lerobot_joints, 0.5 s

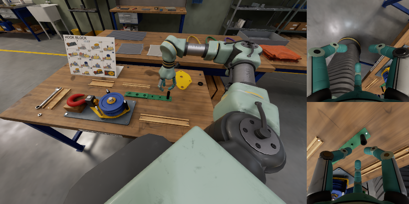R joints 97 71 -97 111 -123 108 30, 424 -397 930, 1 0 -100, -91 41 -1, 35, tips 0 -26 146, 22 13 147, -22 13 146. L joints 129 69 -114 106 -115 121 0, 414 409 1055, 0 0 -100, 100 9 0, 57, tips 0 36 138, 32 -18 138, -32 -18 138. Torso joints 331. Base. Head -37 50. Camera 86 -47 1361, 51 -39 -77, -60 -80 0
{"right_j1.pos": 97.4, "right_j2.pos": 70.9, "right_j3.pos": -96.8, "right_j4.pos": 111.0, "right_j5.pos": -122.5, "right_j6.pos": 107.8, "right_j7.pos": 29.6, "right_grip.pos": 25, "right_thumb_x.pos": 0.0, "right_thumb_y.pos": -25.5, "right_thumb_z.pos": 146.1, "right_index_x.pos": 22.3, "right_index_y.pos": 12.7, "right_index_z.pos": 146.5, "right_middle_x.pos": -22.0, "right_middle_y.pos": 12.7, "right_middle_z.pos": 146.1, "left_j1.pos": 129.1, "left_j2.pos": 68.6, "left_j3.pos": -114.3, "left_j4.pos": 106.1, "left_j5.pos": -114.9, "left_j6.pos": 121.2, "left_j7.pos": -0.5, "left_grip.pos": 40, "left_thumb_x.pos": 0.0, "left_thumb_y.pos": 36.3, "left_thumb_z.pos": 137.9, "left_index_x.pos": 31.8, "left_index_y.pos": -18.0, "left_index_z.pos": 138.1, "left_middle_x.pos": -31.8, "left_middle_y.pos": -17.9, "left_middle_z.pos": 137.7, "t1.pos": 330.6, "forward.pos": 0.0, "left.pos": 0.0, "turn_left.pos": 0.0, "pan.pos": -37.0, "tilt.pos": 49.9}

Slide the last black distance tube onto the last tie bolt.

{"right_j1.pos": 97.3, "right_j2.pos": 74.9, "right_j3.pos": -98.2, "right_j4.pos": 111.6, "right_j5.pos": -122.6, "right_j6.pos": 106.4, "right_j7.pos": 18.4, "right_grip.pos": 25, "right_thumb_x.pos": 0.0, "right_thumb_y.pos": -25.9, "right_thumb_z.pos": 145.8, "right_index_x.pos": 21.9, "right_index_y.pos": 12.3, "right_index_z.pos": 146.7, "right_middle_x.pos": -21.7, "right_middle_y.pos": 12.4, "right_middle_z.pos": 145.8, "left_j1.pos": 129.0, "left_j2.pos": 68.5, "left_j3.pos": -114.3, "left_j4.pos": 106.1, "left_j5.pos": -114.9, "left_j6.pos": 121.1, "left_j7.pos": -0.4, "left_grip.pos": 40, "left_thumb_x.pos": 0.0, "left_thumb_y.pos": 36.3, "left_thumb_z.pos": 138.0, "left_index_x.pos": 31.8, "left_index_y.pos": -18.1, "left_index_z.pos": 138.2, "left_middle_x.pos": -32.4, "left_middle_y.pos": -17.8, "left_middle_z.pos": 137.9, "t1.pos": 330.6, "forward.pos": -0.1, "left.pos": 0.0, "turn_left.pos": 0.0, "pan.pos": -37.0, "tilt.pos": 49.9}
